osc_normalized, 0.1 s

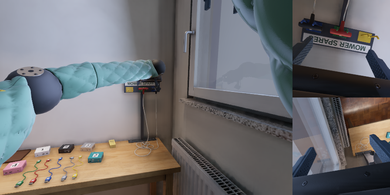R 617 -409 1532, 0 0 -100, 0 100 0, 110. L 1033 -237 1251, 92 1 -40, -1 100 1, 110. Camera 152 -23 1285, 96 -23 -14, -23 -97 0

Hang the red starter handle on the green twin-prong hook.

done
